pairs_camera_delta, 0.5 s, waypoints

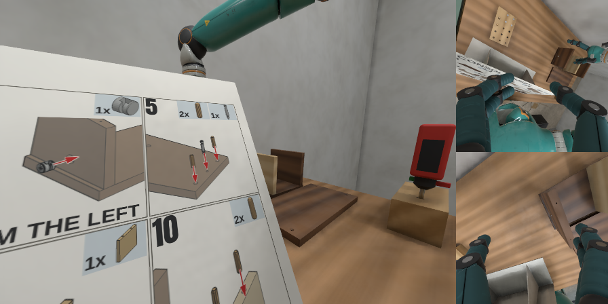R -84 -36 411, 2 99 14, 99 -4 15, 126, tips 0 -74 146, 12 73 147, -12 74 147. L -270 -208 39, 24 82 52, 48 -57 67, 54, tips 0 36 145, 12 -35 147, -12 -35 147. Base. Camera 213, 0 -99 -14

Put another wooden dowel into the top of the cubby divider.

R: position x=-75 y=+7 z=-67 rotation rx=+0.0 ry=+3.4 rz=+0.5 grip=-34 thumb thumb_x=+0 thumb_y=+17 thumb_z=-1 index index_x=+0 index_y=-22 index_z=-1 middle middle_x=+0 middle_y=-21 middle_z=-1 | L: position x=+0 y=+0 z=+0 grip=+1 thumb thumb_x=+0 thumb_y=-1 thumb_z=+0 middle middle_x=+0 middle_y=+0 middle_z=+0 | base forward=+0 left=+0 turn_left=+0.0
